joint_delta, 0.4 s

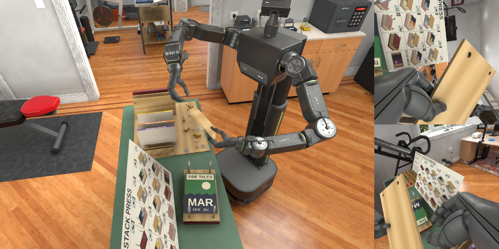R joints 110 22 -103 74 118 -47 56, 605 43 352, -29 64 -72, 96 16 -24, 18, tips 13 24 104, 17 55 105, 3 55 105, -10 55 102, -23 57 92. L joints 29 55 -37 95 -20 25 -152, 580 196 262, 15 -89 43, -90 7 44, 0, tips 14 -32 104, 17 -45 106, 4 -43 105, -10 -40 102, -22 -42 91. Torso joints 791. Base. Camera 1044 705 922, -41 -61 -68, -82 57 -2

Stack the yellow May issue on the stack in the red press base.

R480567486527411492172500t500499500i500500500m500500500r500499500l501500500 L664580288435454453776500t499473486i500520490m500503498r501504498l500500500 B500500500
